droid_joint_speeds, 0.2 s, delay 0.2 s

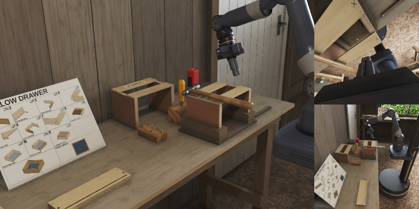R joints 5 33 78 5 97 14, 434 -15 245, -45 12 -89, -33 -94 4, 2. Torso joints 512. Base. Camera -401 1343 714, 65 -67 -36, -73 -68 -3

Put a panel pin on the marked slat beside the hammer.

[-0.18, -0.37, 0.29, 0.06, -0.48, 0.70, 1.00, 0.000, 0.000, 0.000, 0.00]
